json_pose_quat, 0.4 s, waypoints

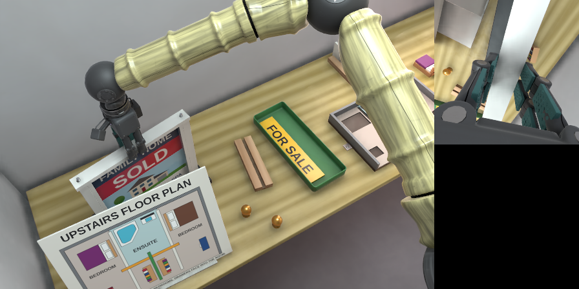R 830 -273 304, 0 0 -100, 91 -41 0, 35. Base. Camera 310 143 1144, 31 -49 -81, -89 -46 -6
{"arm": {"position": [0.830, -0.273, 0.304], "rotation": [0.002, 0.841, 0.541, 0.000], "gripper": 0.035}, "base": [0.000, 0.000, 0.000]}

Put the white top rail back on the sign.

{"arm": {"rotation": [-0.002, 0.845, 0.535, 0.000], "gripper": 0.058}}
